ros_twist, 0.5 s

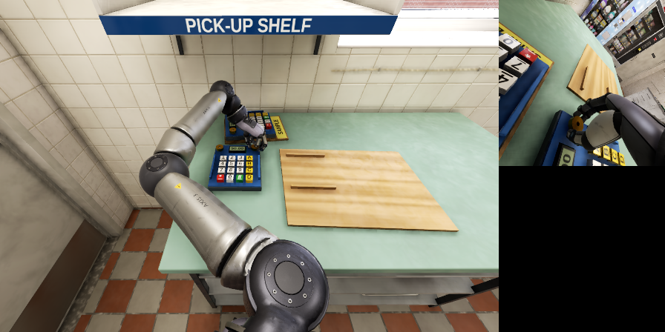R 268 -560 41, 0 0 -100, -100 -7 0, 19, tips 12 23 104, 21 54 105, 5 55 105, -8 36 47. Base. Head -67 45. Camera 82 -77 458, 28 -65 -70, -92 -39 0

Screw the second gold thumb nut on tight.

twist: {linear: {x: -0.001, y: 0.000, z: -0.001}, angular: {x: -0.05, y: -0.02, z: 0.91}}
gripper: {position: 0.033}
thumb: {thumb_x: -0.001, thumb_y: -0.018, thumb_z: 0.001}
index: {index_x: 0.001, index_y: 0.018, index_z: 0.001}
middle: {middle_x: 0.000, middle_y: 0.014, middle_z: 0.001}
ring: {ring_x: 0.000, ring_y: -0.001, ring_z: 0.008}
cmd_vel: {linear: {x: 0.000, y: 0.000}, angular: {z: 0.000}}
head: {pan: 0.00, tilt: 0.00}
